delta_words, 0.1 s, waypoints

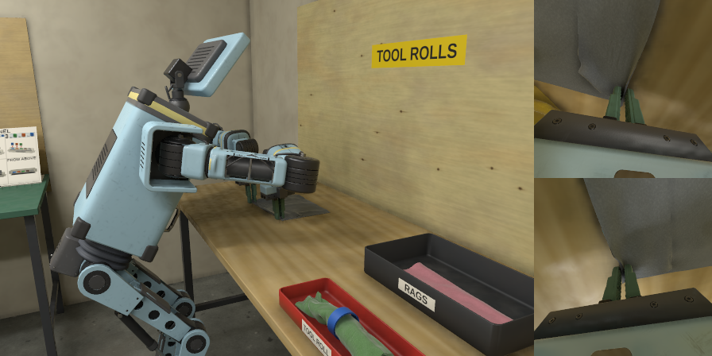R 32 487 1431, 6 100 4, 89 -7 45, 8. L -72 487 1634, 5 100 3, -89 6 -44, 10. Base. Camera 501, -1 24 97, 100 2 0

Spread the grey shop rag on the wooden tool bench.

R right 2 down 3 tipaway 0 close 5 L right 2 down 3 away 1 tipaway 0 close 5 B500500500
